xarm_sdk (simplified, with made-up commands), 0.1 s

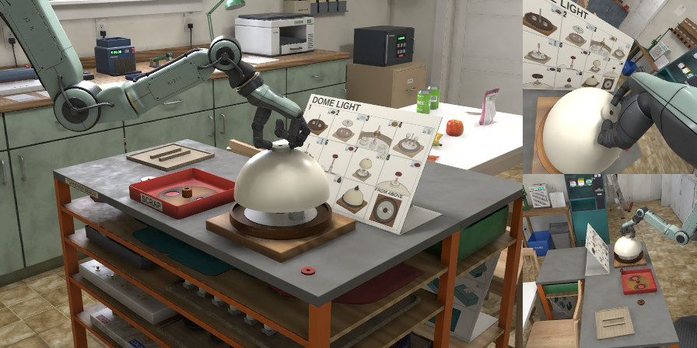R 652 -160 203, 0 0 -100, 96 -26 0, 21, tips 22 29 129, 23 83 131, 8 54 76, -14 51 68. Base. Camera 148 -1456 606, 32 90 -31, 94 -33 -1
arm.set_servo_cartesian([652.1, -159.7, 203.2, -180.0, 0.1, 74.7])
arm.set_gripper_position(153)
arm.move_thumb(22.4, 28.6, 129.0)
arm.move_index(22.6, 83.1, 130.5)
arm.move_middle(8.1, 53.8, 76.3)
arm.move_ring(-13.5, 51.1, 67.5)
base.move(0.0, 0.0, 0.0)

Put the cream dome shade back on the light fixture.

arm.set_servo_cartesian([652.2, -159.2, 203.6, -180.0, 0.0, 74.7])
arm.set_gripper_position(39)
arm.move_thumb(24.1, 44.6, 123.0)
arm.move_index(25.2, 66.4, 123.4)
arm.move_middle(8.1, 53.3, 76.6)
arm.move_ring(-13.5, 50.7, 68.2)
